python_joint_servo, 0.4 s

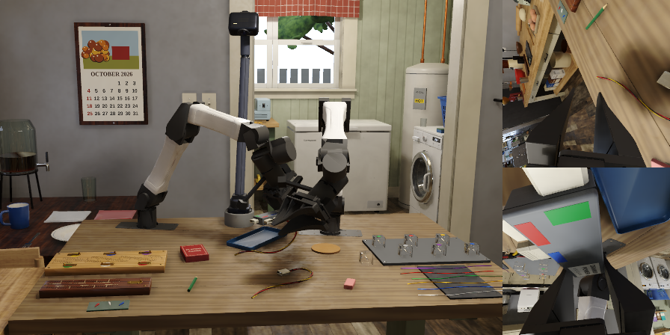R joints 67 30 74 54 60 -61, 197 157 99, -34 49 -80, -74 -67 -10, 44. L joints 2 11 106 20 55 59, 483 158 143, 53 -59 -61, -44 43 -79, 33. Camera 1764 222 537, -98 -10 -19, -10 99 0
right.servo_j([1.170, 0.528, 1.291, 0.944, 1.047, -1.062])
right.gripper.move(0.044)
left.servo_j([0.033, 0.200, 1.859, 0.357, 0.963, 1.036])
left.gripper.move(0.033)

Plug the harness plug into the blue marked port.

right.servo_j([1.239, 0.550, 1.377, 1.033, 1.028, -1.236])
right.gripper.move(0.034)
left.servo_j([0.033, 0.201, 1.856, 0.359, 0.965, 1.033])
